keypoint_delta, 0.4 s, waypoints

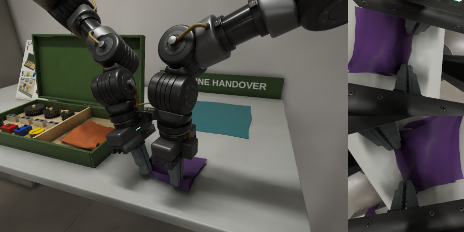R -1 341 392, 1 100 3, 50 -3 86, 4. L -78 341 432, 26 96 -12, -50 3 -86, 2. Base. Camera 367, -1 42 91, 100 2 0

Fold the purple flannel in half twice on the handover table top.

R507462514498500494503501501 L509463515501500503496501496 B500500500
